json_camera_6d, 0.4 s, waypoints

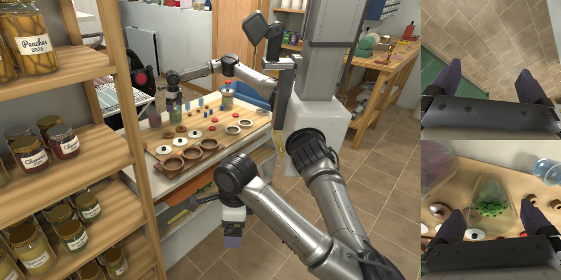R -208 -195 1450, -1 83 55, 37 -51 78, 94. L 54 217 635, 0 83 56, 4 -55 83, 94. Base. Camera 756, 0 -83 -56
{"right": {"position": [-0.208, -0.195, 1.450], "rotation": [-0.929, -0.211, 0.306, 0.371, -0.511, 0.775], "gripper": 0.094}, "left": {"position": [0.054, 0.217, 0.635], "rotation": [-0.999, -0.022, 0.028, 0.036, -0.555, 0.831], "gripper": 0.094}, "base": [0.000, 0.000, 0.000]}

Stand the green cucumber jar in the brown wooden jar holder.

{"right": {"position": [-0.209, -0.180, 1.460], "rotation": [-0.929, -0.212, 0.304, 0.371, -0.511, 0.776], "gripper": 0.094}, "left": {"position": [0.053, 0.217, 0.635], "rotation": [-0.999, -0.022, 0.028, 0.035, -0.555, 0.831], "gripper": 0.094}, "base": [0.000, 0.000, 0.000]}
